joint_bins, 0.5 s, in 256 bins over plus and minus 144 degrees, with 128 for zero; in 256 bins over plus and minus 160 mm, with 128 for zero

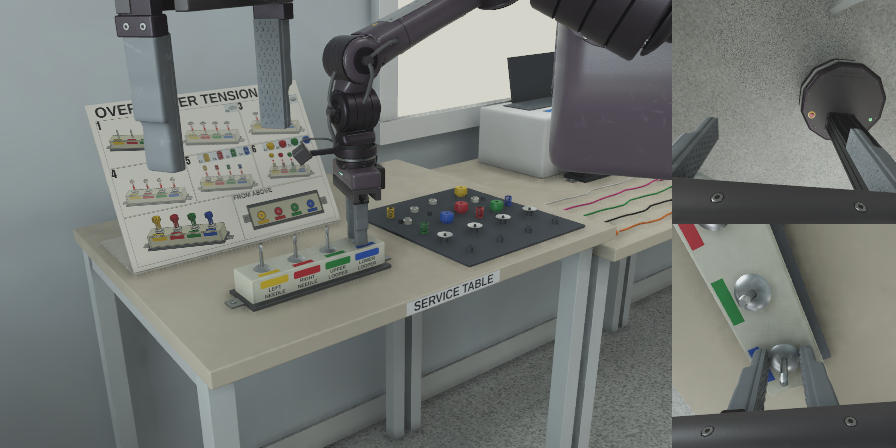R joints 91 42 -114 97 -67 -2 102, 470 -207 908, 0 0 -100, 67 -74 0, 26. L joints 28 137 -11 131 -77 46 120, 286 393 1221, 0 0 -100, 0 -100 0, 110. Torso joints 811. Base. Camera 37 742 1308, 42 -84 -34, -90 -43 -3

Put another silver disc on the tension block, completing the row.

128 128 128 128 128 128 128 93 128 128 128 128 128 128 128 255 128 128 128 128
